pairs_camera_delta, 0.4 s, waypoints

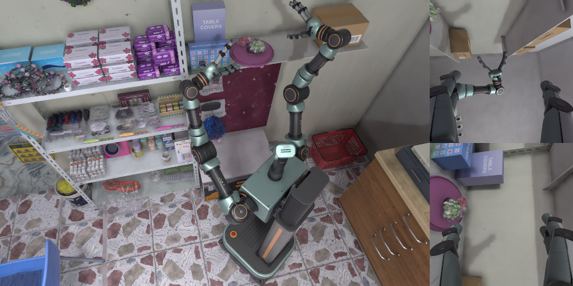R 340 -540 1221, -65 -54 54, -8 -65 -76, 126, tips 0 -75 146, 12 74 147, -12 74 147. L 76 -365 1163, 79 -61 6, -22 -36 -91, 126, tips 0 75 146, 12 -74 146, -12 -73 147. Camera 2286, 0 -57 -82

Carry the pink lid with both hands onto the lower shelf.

done
